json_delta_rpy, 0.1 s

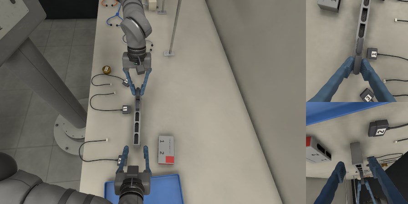R 613 -240 880, -21 74 -64, -96 -28 0, 54. L 547 -13 913, 10 -34 -94, -96 -28 0, 13. Camera 679 -343 1499, -9 45 -89, 96 27 4

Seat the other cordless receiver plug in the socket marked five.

{"right": {"position": {"x": -1.6, "y": 5.8, "z": -5.1}}, "left": {"position": {"x": 0.0, "y": -0.2, "z": -1.1}, "grip": 0.00}}
